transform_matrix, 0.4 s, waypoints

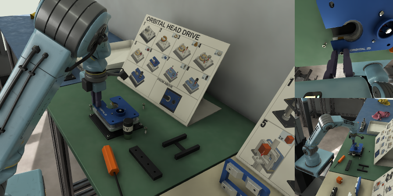R 388 274 67, 1 0 -100, 26 -97 0, 15. Base. Camera 221 -458 542, 36 77 -52, 92 -40 5
matrix: 0.966 0.258 0.005 0.388 0.258 -0.966 0.000 0.274 0.005 0.001 -1.000 0.067; gripper: 0.015
base: 0.000 0.000 0.000

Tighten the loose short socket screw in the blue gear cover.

matrix: 0.967 0.254 0.004 0.387 0.254 -0.967 0.000 0.275 0.004 0.001 -1.000 0.067; gripper: 0.000
base: 0.000 0.001 0.000
